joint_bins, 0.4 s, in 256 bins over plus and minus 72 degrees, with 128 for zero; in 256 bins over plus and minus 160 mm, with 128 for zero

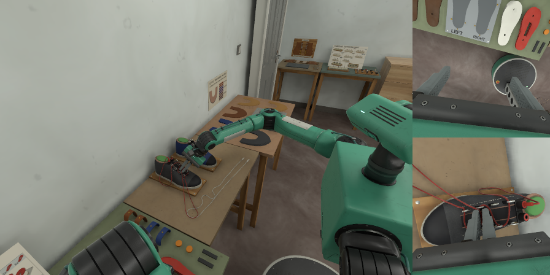R joints 88 32 -92 86 71 -52 -31, 767 -92 101, 54 32 -78, 84 -7 55, 5. L joints 165 70 -139 95 113 -112 19, 456 533 367, 0 0 -100, 0 -100 0, 110. Torso joints 535. Base. Camera 314 599 817, 35 -76 -54, -91 -41 -2

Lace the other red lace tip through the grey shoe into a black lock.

128 129 128 128 129 128 127 0 128 128 128 128 128 128 128 255 128 128 128 128
